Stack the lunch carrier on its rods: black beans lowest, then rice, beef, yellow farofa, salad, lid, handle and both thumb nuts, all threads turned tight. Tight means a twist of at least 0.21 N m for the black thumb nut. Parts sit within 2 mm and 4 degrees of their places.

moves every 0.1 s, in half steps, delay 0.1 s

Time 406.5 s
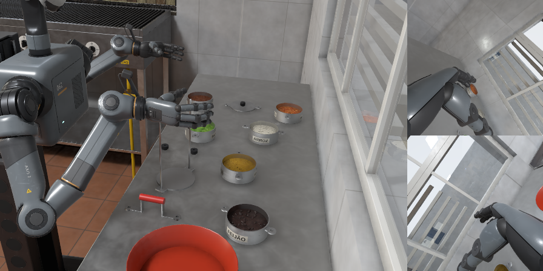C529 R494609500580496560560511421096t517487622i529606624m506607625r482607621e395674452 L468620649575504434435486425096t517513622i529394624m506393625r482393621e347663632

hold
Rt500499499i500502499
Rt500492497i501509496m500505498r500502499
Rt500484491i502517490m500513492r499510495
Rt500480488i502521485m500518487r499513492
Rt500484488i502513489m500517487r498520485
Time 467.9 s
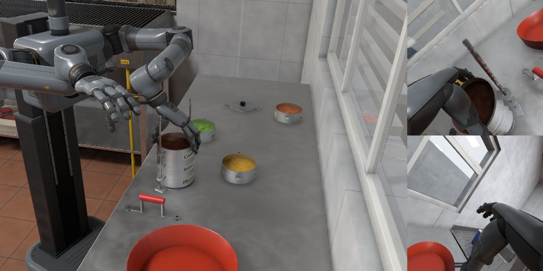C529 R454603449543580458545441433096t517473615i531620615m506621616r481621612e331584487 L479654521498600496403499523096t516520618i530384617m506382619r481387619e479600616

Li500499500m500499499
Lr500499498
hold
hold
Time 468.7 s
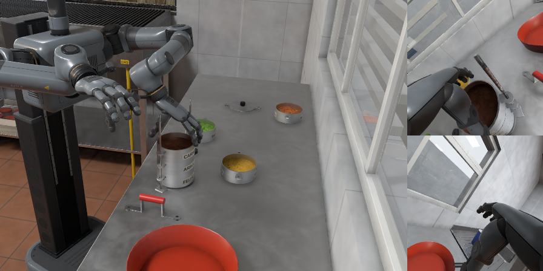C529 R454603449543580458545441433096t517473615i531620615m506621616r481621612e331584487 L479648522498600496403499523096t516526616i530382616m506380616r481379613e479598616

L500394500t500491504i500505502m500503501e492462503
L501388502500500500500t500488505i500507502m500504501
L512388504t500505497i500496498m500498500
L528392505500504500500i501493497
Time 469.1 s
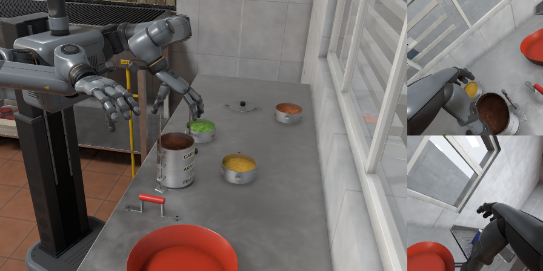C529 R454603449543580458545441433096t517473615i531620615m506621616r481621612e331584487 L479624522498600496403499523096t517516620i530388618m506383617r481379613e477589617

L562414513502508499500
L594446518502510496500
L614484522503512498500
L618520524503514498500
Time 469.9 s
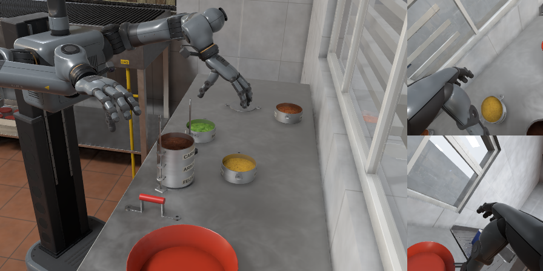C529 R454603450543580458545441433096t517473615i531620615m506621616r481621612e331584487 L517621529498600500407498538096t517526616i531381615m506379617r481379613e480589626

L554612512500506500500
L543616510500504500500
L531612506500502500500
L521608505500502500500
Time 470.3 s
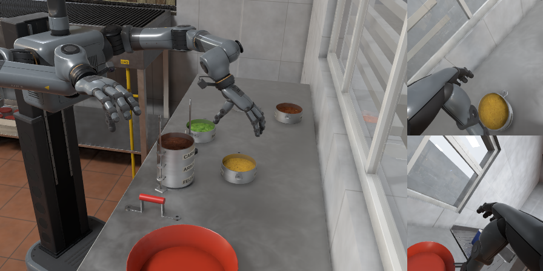C529 R454603450543580458545441433096t517473615i531620615m506621616r481621612e331584487 L529646531497600501409497541096t517526616i531381615m506379617r481379613e482601628

L511594502
L506580501
L503558501
L500540500
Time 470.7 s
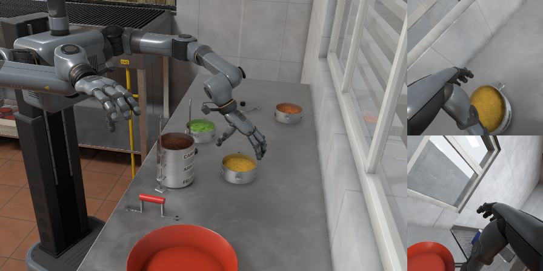C529 R454603449543580458545441433096t517473615i531620615m506621616r481621612e331584487 L532666532497600501409497542096t517526616i531381615m506379617r481379613e483610627

L498520501
hold
hold
L499512498498500501500
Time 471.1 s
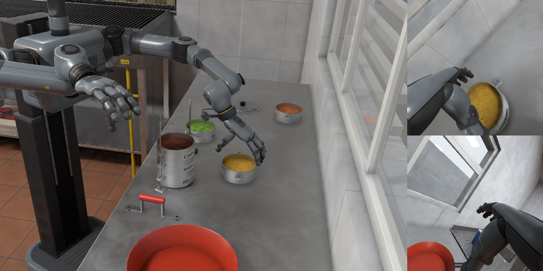C529 R454603449543580458545441433096t517473615i531620615m506621616r481621612e331584487 L531669531497600501409497542096t517526616i531381615m506379617r481379613e483612627

L497526499
L498532501
L500530500
L499526498
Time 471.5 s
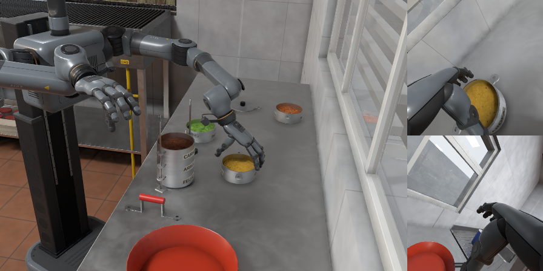C529 R454603449543580458545441433096t517473615i531620615m506621616r481621612e331584487 L531675531497600500409497541096t517526616i531381615m506379617r481379613e483614627

L497522499
L498512501
L500504500
hold
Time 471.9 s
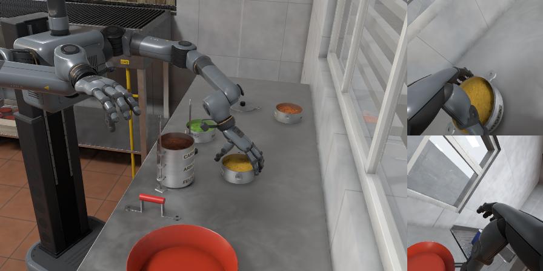C529 R454603449543580458545441433096t517473615i531620615m506621616r481621612e331584487 L531679531497600500409497541096t517526616i531381615m506379617r481379613e482616626

hold
Lt500497501i500503502m500504502r500504503
Lt500495502i499505503m500506503r501506504
L501500502t500495502i499505503m500506503r501507504
Lt500495502i500504503m500500501r501507504
Li500503502m500499499r501506503
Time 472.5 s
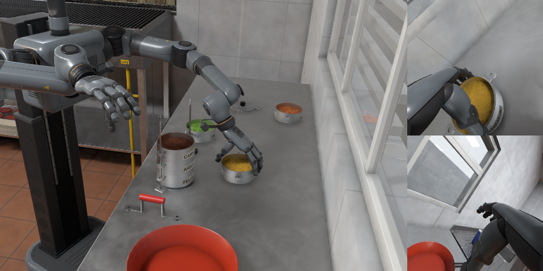C529 R454603449543580458545441433096t517473615i531620615m506621616r481621612e331584487 L531679531497600500409497542096t517522617i530385618m506384619r481385617e482616626

Lt500502499i500499500m500501500r500503501
Lt500489504i500507503m500505502
Lt500473507i499515505m500510503
Lt501461507i499521506m500512503
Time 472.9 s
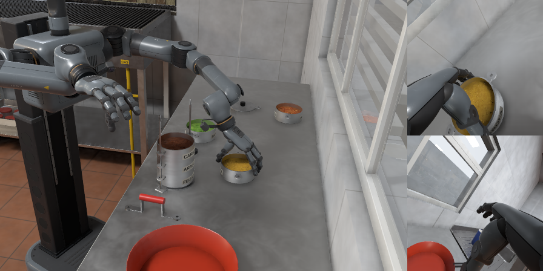C529 R454603450543580458545441433096t517473615i531620615m506621616r481621612e331584487 L531679531497600500409497541096t517520618i530386619m506385620r482390619e482616626

Li499520505m500512502
Lt502462504i499521505m500515503r500503502
Li499520505r500505502
Lt502463504i499520505r500506502
L500498500i499520505r500507502
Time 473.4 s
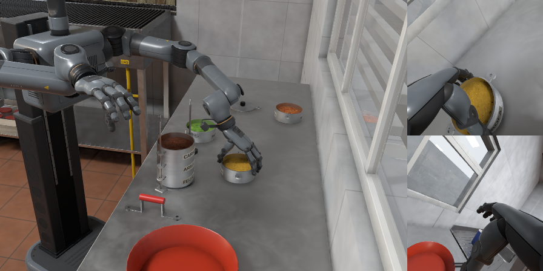C529 R453603450543580458545441433096t517473615i531620615m506621616r481621612e331584487 L531679531497600500409497541096t516516619i530390620m506386620r482390620e482616626

L502482499
L502462499
L496434498500502500500
L487416499500504500500t501465504i499521506m500517503r500507502e505472514
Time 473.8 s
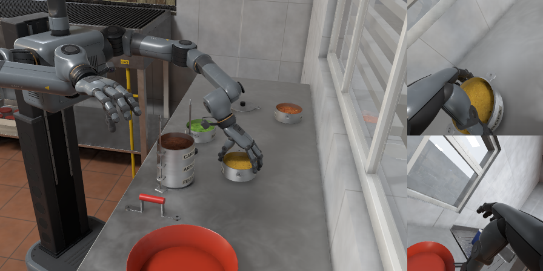C529 R454603449543580458545441433096t517473615i531620615m506621616r481621612e331584487 L532675531497600500409497541096t517514620i530389619m506385620r482390620e482615626

L479404497500508500500
L472402497500510500500
L467394494500512500500
L462394494500514500500
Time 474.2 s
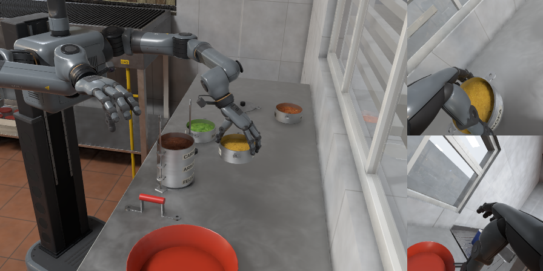C529 R454603449543580458545441433096t517473615i531620615m506621616r481621612e331584487 L527656531497600500411497546096t517514621i530388619m506384620r482390619e483607629

L461390493500516500500
L459390494500516500500t500466503i499522506
L459390494500514500500i499522506m500518503r500508502
L459392494500514500500t499466503i499522506r500508502
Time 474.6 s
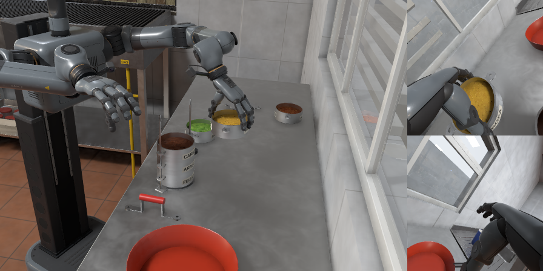C529 R454603449543580458545441433096t517473615i531620615m506621616r481621612e331584487 L518632530497600500418497557096t517514621i530388619m506384620r482390619e483598631

L454394493500516500500i499522506
L443404490500518500500i499522506
L423422487500520500500t499467503i499522506
L408446485500522500500i499522506
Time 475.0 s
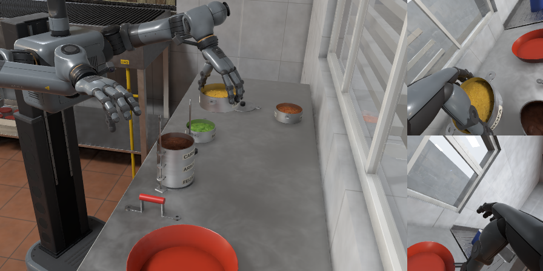C529 R454603449543580458545441433096t517473615i531620615m506621616r481621612e331584487 L507610528497600501425497566096t517514621i530388619m506384620r482390619e480589629

L398474485500522500500i499522506
L399496484500520500500i499522506
L416524487500516500500i499522506
L436546491500512500500i499522506
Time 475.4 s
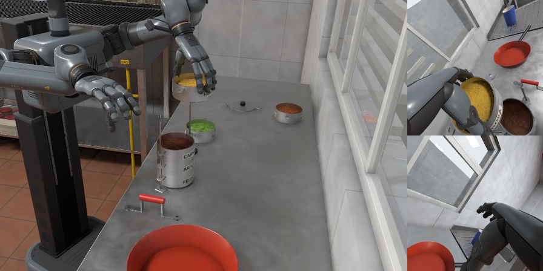C529 R454603449543580458545441433096t517473615i531620615m506621616r481621612e331584487 L486604525498600501437498578096t517514621i530388619m506384620r482390619e479586628

L466556496501508502500t499468503i499522506
L490550500i499522506
L500544500t498468503i499522506
L500532500i499522506r500509503
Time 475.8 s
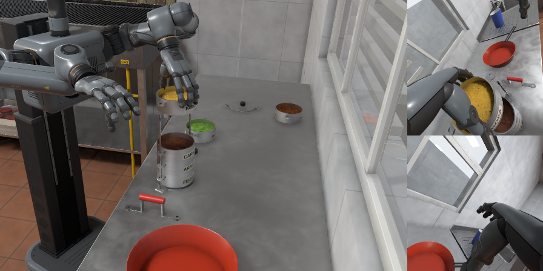C529 R454603449543580458545441433096t517473615i531620615m506621616r481621612e331584487 L477615524498600502442497581096t517514621i530388619m506384620r482390619e480590628

L498516501i499522506
L498502501i499522506
Li499522506m500519503r500510503
Li499522506
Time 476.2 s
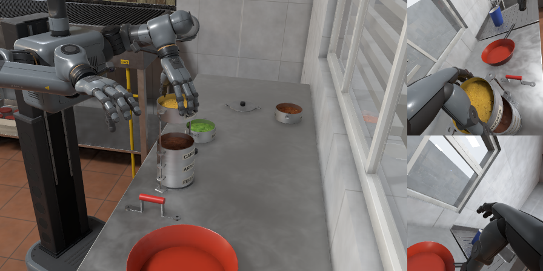C529 R454603449543580458545441433096t517473615i531620615m506621616r481621612e331584487 L478620523498600502442497581096t516514621i530388619m506384620r482390620e481592629

Lt499469503i499522506
L497498499i499523506r500511503
L494500499503500501500i500523506
L496504501i500523506
L498504501i500522506
L498506501i500523506r500511503
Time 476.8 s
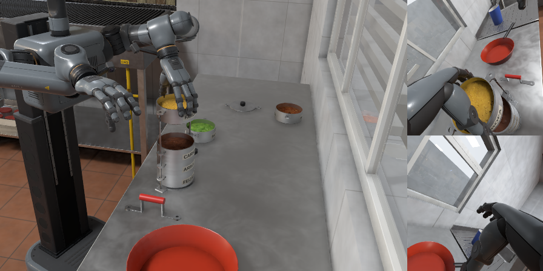C529 R454603449543580458545441433096t517473615i531620615m506621616r481621612e331584487 L477620523497600503442496581096t516514621i530388619m506384620r482390620e481592628

L498508501i500523506r500511503
L500508500i500523506r500511503
L500508500i500523506r500511503
L498508501t499470503i500523506r500511503
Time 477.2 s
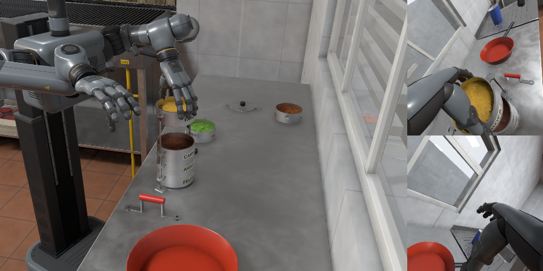C529 R454603449543580458545441433096t517473615i531620615m506621616r481621612e331584487 L477622523497600503442496581096t516514621i530388619m506384620r482390620e481593628

L501506502i500523506r500511503
L501502502i500523506r500511503
Li500523506r500511503
Li500523506r500511503
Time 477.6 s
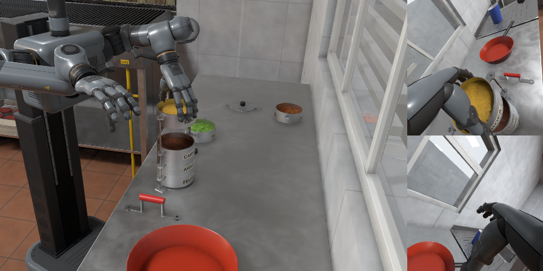C529 R454603449543580458545441433096t517473615i531620615m506621616r481621612e331584487 L477624523497600503442496581096t516514621i530388619m506384620r482390620e481594629

Li500523506r500511503
L498500501i500523506r500511503
L498514501i500523506r500511503
L500532500t499471503i500523506r500511503
L500550500i500523506r500511503
L498560501i500523506r500511503
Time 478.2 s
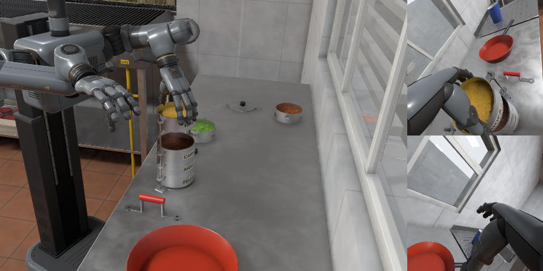C529 R454603449543580458545441433096t517473615i531620615m506621616r481621612e331584487 L477628523498600503442496581096t516514621i530388619m506384620r482390620e482595629

L497552499498502501500i500523506r500511503
L498540501i500523506r500512503
L500526500i500523506r500512503
L498518501i500523506r500512503
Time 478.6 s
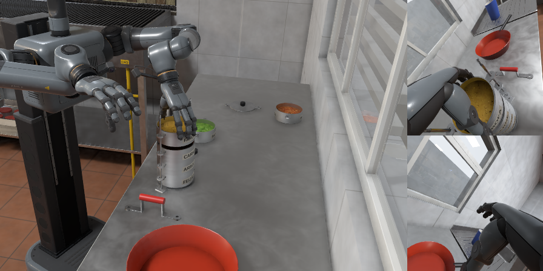C529 R454603449543580458545441433096t517473615i531620615m506621616r481621612e331584487 L477640523497600502443496582096t516514621i530388619m506384620r482390620e483600630

L497508499i500523506m500520503r500511503
Li500523506r500511503
Lt499472503i500523506r500511503
Li500523506r500512503
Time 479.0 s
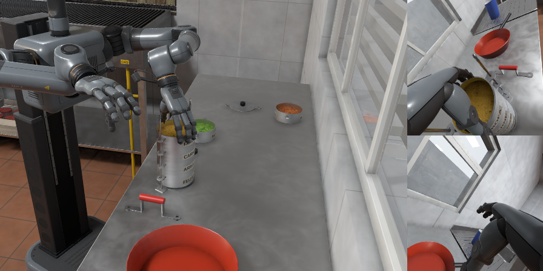C529 R454603449543580458545441433096t517473615i531620615m506621616r481621612e331584487 L477642523497600502442497582096t517514621i530388619m506384620r482390620e483601630

L501502502t499479503i500517505m500515503r500509503
Lt499493501i500506502m500505501r500503501
Lt500501500i500499500m500499500r500499500
Lt500501499i500499499m500499499r500499499
Lt500501499i500499499m500498498r500498499
Lt500501499i500499499m500498498r500498498
Lt500507497i501495496m500495496r499493495
Lt500511495i501492494r499492494
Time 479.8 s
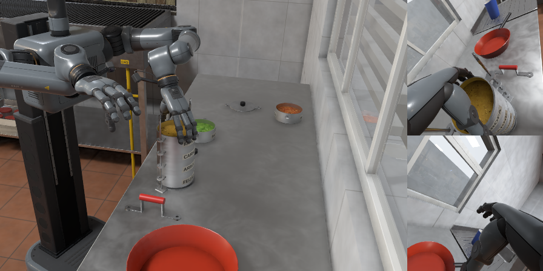C529 R454603449543580458545441433096t517473615i531620615m506621616r481621612e331584487 L477643523497600502442497582096t517518619i530384617m506381618r481387618e483601630

Lt500508497i501494496m500498499
Li500498500
Li500502502m500501500
hold
hold
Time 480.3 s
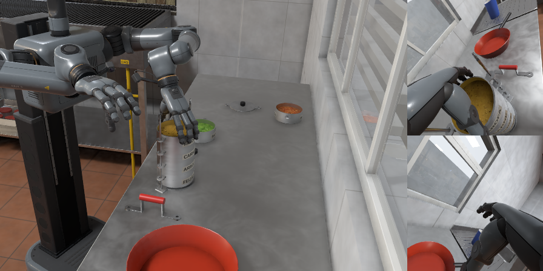C529 R454603449543580458545441433096t517473615i531620615m506621616r481621612e331584487 L477643523497600502442496582096t516527615i531379614m506379616r481379612e483601630

L500480500t500499500m500501500
L500458500t500495503i500503502m500503501
L500432500t500499501i500501501m500501501
L499412503499498498500t500502499
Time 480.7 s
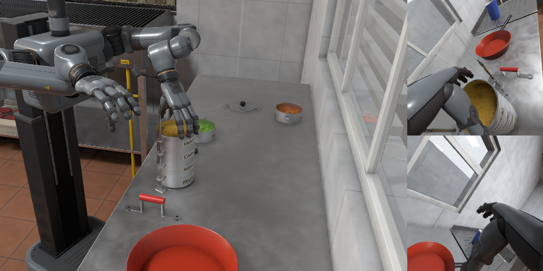C529 R454603449543580458545441433096t517473615i531620615m506621616r481621612e331584487 L477637523497600502443496582096t517523617i530381616m506380616r481379612e483600630

L502402513495496496500m500499500
L506410530491492494500
L517462564481480486500e507490578
L527520593469470480500
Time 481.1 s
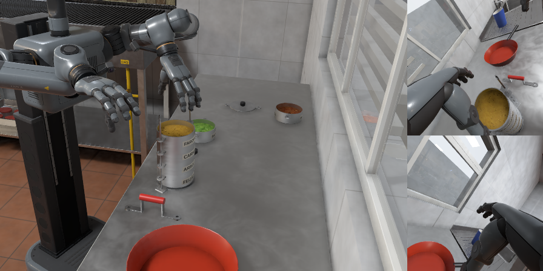C529 R453603449543580458545441433096t517473615i531620615m506621616r481621612e331584487 L478617527502600496438504579096t517527616i531381616m506380616r481379612e482591633

L532554604467468479500
L535564602470468481500
L538566592477468487500
L539566582486468493500
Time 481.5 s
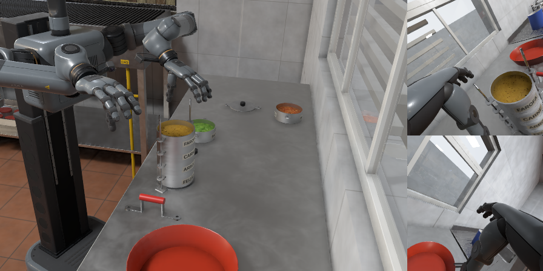C529 R454602450543580458545441433096t517473615i531620615m506621616r481621612e331584487 L487629549521594475424532556096t517527616i531381616m506380616r481379612e481595660

L542566580494466502500
L544568583502466511500
L539568587511468519500
L532568594518468526500
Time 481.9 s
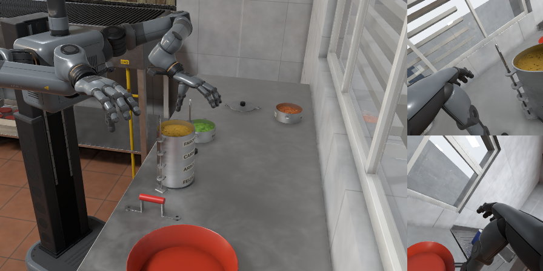C529 R454603449543580458545441433096t517473615i531620615m506621616r481621612e331584487 L497644567524594477411531534096t517527616i531381616m506380616r481379612e476598675

L520568605520470530500
L508568608521472531500
L500568597518476526500
L496564573514482517500
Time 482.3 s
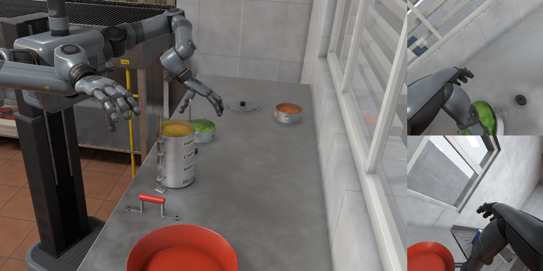C529 R454603449543580458545441433096t517473615i531620615m506621616r481621612e331584487 L501659591505600494401506515096t517527616i531381616m506380616r481379612e470597685

L498554540510490510500
L501538512
L500520500
hold
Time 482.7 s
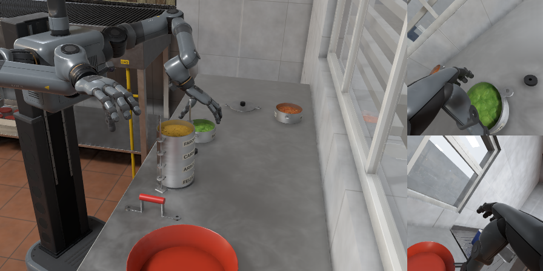C529 R454603450543580458545441433096t517473615i531620615m506621616r481621612e331584487 L500670598498600500400498509096t517527616i531381616m506380616r481379612e468599688

hold
hold
hold
hold
L502500499
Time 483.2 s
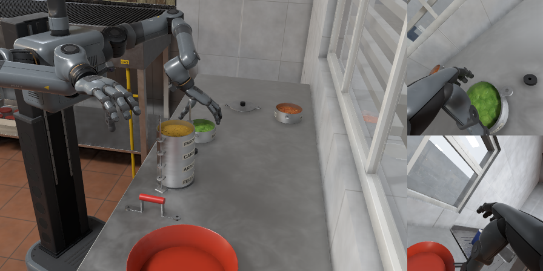C529 R454603450543580458545441433096t517473615i531620615m506621616r481621612e331584487 L500670598499600500400499509096t517527616i531381616m506380616r481379612e468599688

L501500497
hold
L500500500
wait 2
L500512500
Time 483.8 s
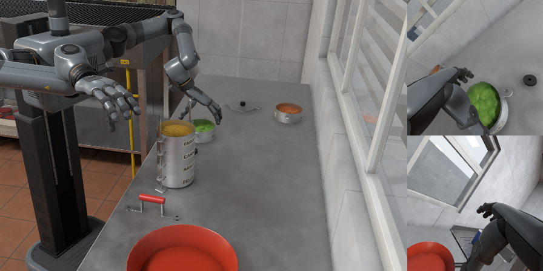C529 R454603450543580458545441433096t517473615i531620615m506621616r481621612e331584487 L501670598499600500400499509096t517527616i531381616m506380616r481379612e469599687

L500524500500498500500
L500530500
L503530501
L500526500
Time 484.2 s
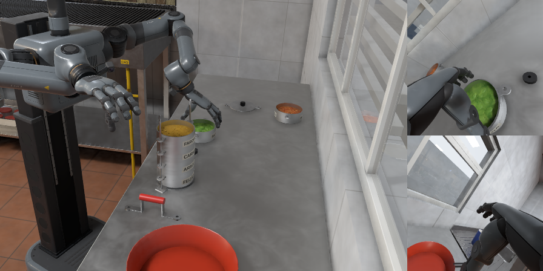C529 R454603450543580458545441433096t517473615i531620615m506621616r481621612e331584487 L501675598499600500400499508096t517527616i531381616m506380616r481379612e470601686

L498520501
L498512501
hold
hold
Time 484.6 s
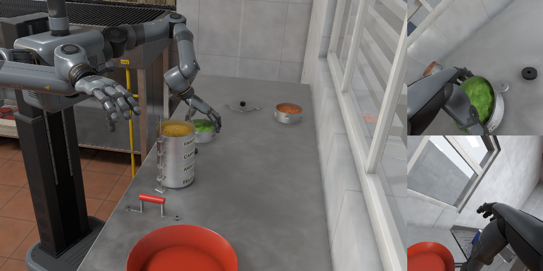C529 R454603450543580458545441433096t517473615i531620615m506621616r481621612e331584487 L501679598499600500400499508096t517527616i531381616m506380616r481379612e470603686

hold
Lt500496501i499505503m500505503r501505503
hold
Lt500496501i499505503m500505503r500504503
L500500500t500495502i500499499m500504503r500504503
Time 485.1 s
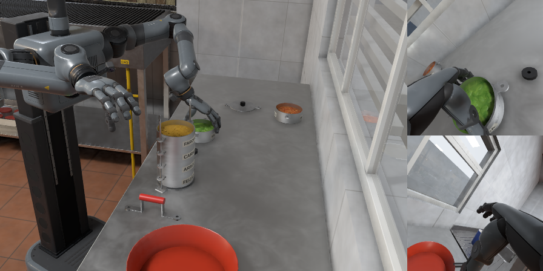C529 R454603450543580458545441433096t517473615i531620615m506621616r481621612e331584487 L501679598499600500400499508096t517523617i530385618m506384619r481383615e470603686

Lt500495503i500498499m500504503r500504503
L500500500t500496502m500502501r500505503
Lt500489503i500507503m500504500
Lt500474506i499516506m500509501
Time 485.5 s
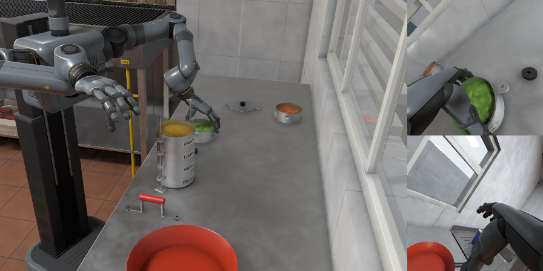C529 R454603450543580458545441433096t517473615i531620615m506621616r481621612e331584487 L501679598499600500400499508096t517520618i530384617m506385621r482388618e470603686

Lt500462506i499522506m500514502r500501501
Li499519505m500514502
Lt502464505i499519506m500516503r500502501
Li499519505r500508502
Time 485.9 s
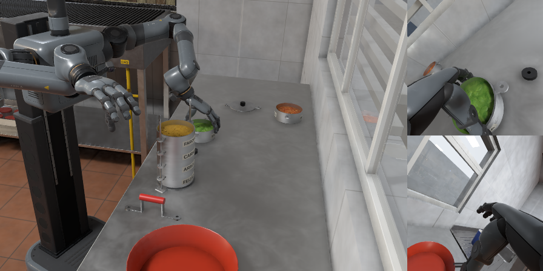C529 R454603450543580458545441433096t517473615i531620615m506621616r481621612e331584487 L501679598499600500400499508096t515516619i530389619m506385620r482389619e470603686

Li499519505
hold
Li499518505r500505502
L500492500
L500476500
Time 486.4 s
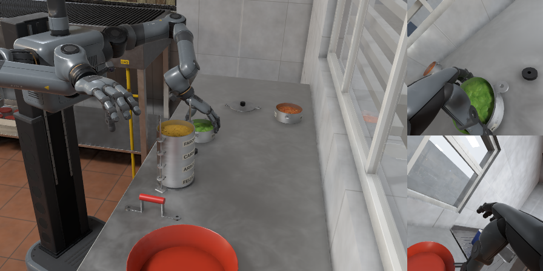C529 R454603450543580458545441433096t517473615i531620615m506621616r481621612e331584487 L501679598499600500400499508096t516516620i530389619m506386621r482391620e470603686

L501452497i499519505m500517503r500507502
L497430492500502500500
L493416483500504500500
L491414472500506500500e502474489
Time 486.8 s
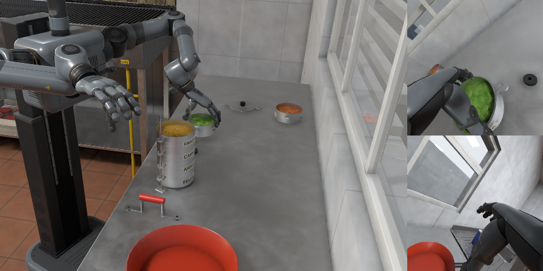C529 R454603450543580458545441433096t517473615i531620615m506621616r481621612e331584487 L501670597498600500400498509096t517515620i530388619m506385621r482390620e469600687

L489412459500506500500e511478478
L488408450500508500500t500466504i499520506m500518503e518484469
L487404449500508500500i499520506r500508502
L485404450500508500500i499520506r500508502
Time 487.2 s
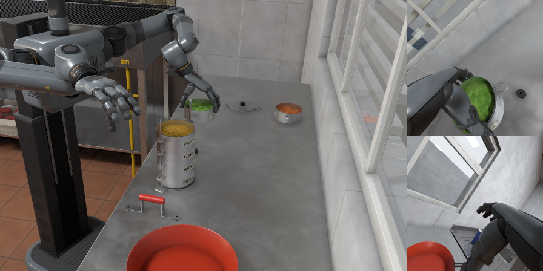C529 R454603450543580458545441433096t517473615i531620615m506621616r481621612e331584487 L498650589498600500401498514096t517515620i530388619m506385621r482390620e471595683

L484404448500510500500t499467504i499520506r500507502
L484404448500510500500i499520506r500507502
L485404445500508500500i499520506r500507502
L484408441499508498500i499520506r500507502
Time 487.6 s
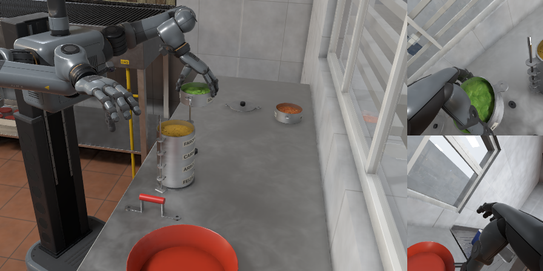C529 R454603450543580458545441433096t517473615i531620615m506621616r481621612e331584487 L494629578498600500402498520096t517515620i530388619m506385621r482390620e476592673

L482414435499510498500i499520506
L479422427500510500500i499520506m500519503
L477436419500510500500i500521506
L474452409499510498500i500521506r500508502
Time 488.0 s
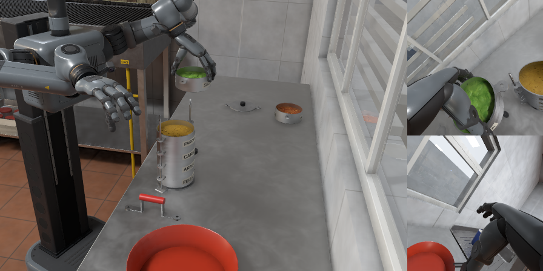C529 R454603450543580458545441433096t517473615i531620615m506621616r481621612e331584487 L489611564497600500404497527096t517515620i530387619m506385621r482390620e480587657

L473470403499510498500t499468504i500520506r500508502
L473486403499510498500i500520506r500508502
L474496404499510498500i500520506r500507502
L474502404499508498500i500521505r500507502
